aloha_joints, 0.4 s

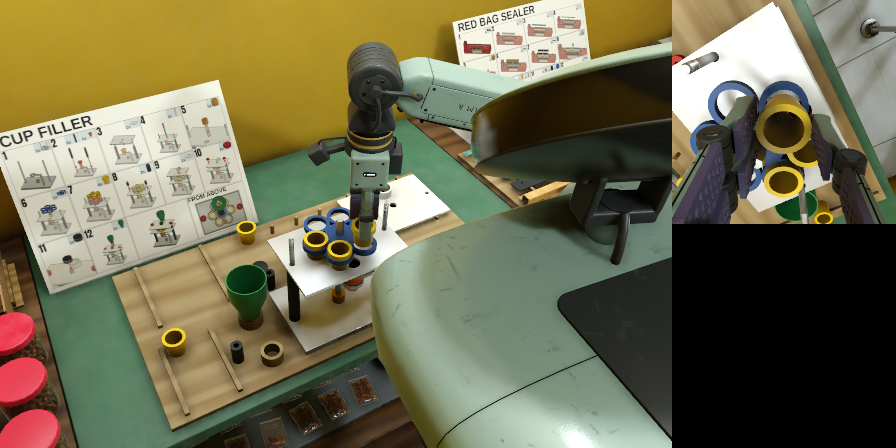R joints 66 110 -57 124 -54 104 1, 540 22 237, 0 0 -100, -92 38 0, 37. Torso joints 616. Base. Camera -91 338 864, 68 -29 -67, -38 -93 2
[1.146, 1.922, -0.987, 2.165, -0.938, 1.810, 0.025, 0.31, 0.616, 0.000, 0.000, 0.000]

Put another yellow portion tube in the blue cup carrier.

[1.154, 1.895, -1.020, 2.207, -0.972, 1.781, 0.032, 0.29, 0.616, 0.000, 0.000, 0.000]
